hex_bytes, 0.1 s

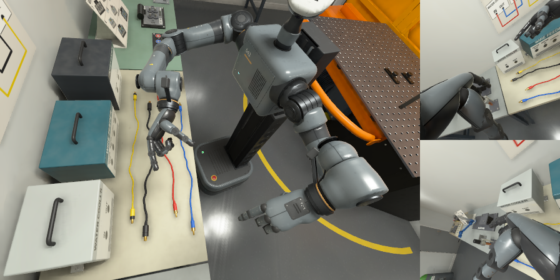R -12 513 238, 59 13 -80, -75 45 -48, 71, tips 17 -13 122, 29 105 124, 6 44 75, -13 40 67. L 230 498 85, 0 100 0, 92 0 39, 71, tips 17 13 122, 29 -105 124, 6 -44 75, -13 -40 67. Base. Camera 1719, 16 86 49, 98 -18 0

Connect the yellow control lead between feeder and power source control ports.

8AA75C7D4912A83928436800800800800800800800800800800800800800800800800800800427800800800800800800800800800800800800800800800
